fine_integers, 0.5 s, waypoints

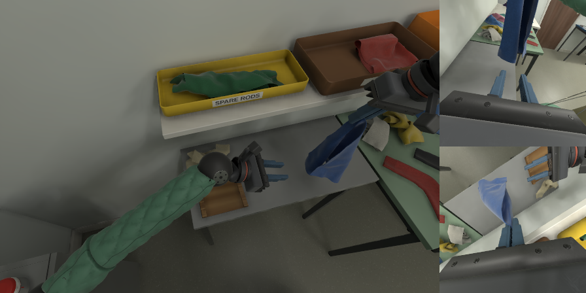R 650 -151 371, 25 23 -94, 20 94 28, 2. L 632 -4 191, -5 -92 -39, -100 6 -1, 29. Base. Camera 417 211 748, 52 -9 -85, -21 -98 -3
64985,-15124,37116,3453,28717,3869,187,63156,-450,19149,14447,-15453,9638,2930,0,0,0

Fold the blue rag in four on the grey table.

64968,-15178,37093,3454,28720,3893,0,63142,-5130,19960,12309,-15850,8838,2931,-9,1,2
